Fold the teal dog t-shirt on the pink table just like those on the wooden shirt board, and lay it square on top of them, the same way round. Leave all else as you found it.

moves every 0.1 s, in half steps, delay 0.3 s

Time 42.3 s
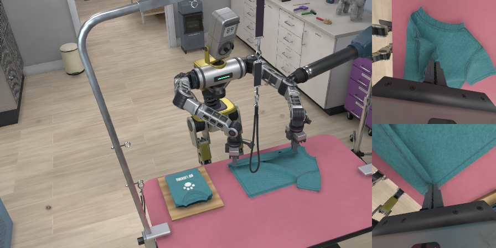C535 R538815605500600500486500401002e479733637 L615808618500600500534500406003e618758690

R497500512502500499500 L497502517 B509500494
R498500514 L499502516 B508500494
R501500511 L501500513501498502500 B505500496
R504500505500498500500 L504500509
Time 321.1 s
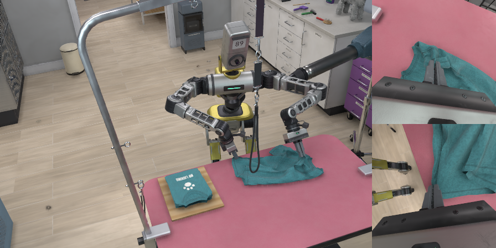C535 R543820625534594506518500402002e465753661 L621804600525576439408500462004e658763683

L492534521495502498500
L495532518495502498500
L495528513495502498500
L496516506
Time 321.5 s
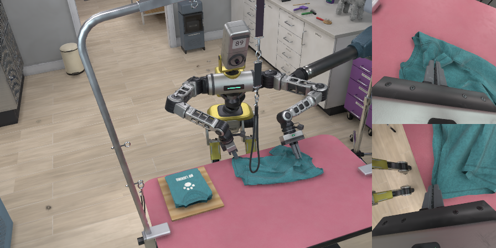C535 R543820625534594506518500402002e465753661 L619812606525572435407500464004e661766686

hold
hold
hold
hold
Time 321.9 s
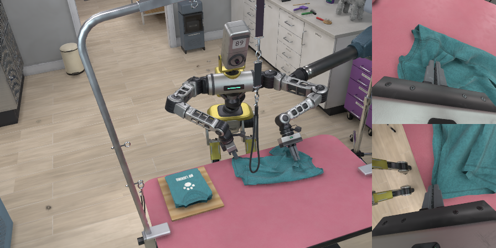C535 R543820625534594506518500402002e465753661 L618817609525570433406500465004e662769687

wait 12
L499506507
L498510514500500500510
L496508515
L497502512500500500514
L498500510
L495498509
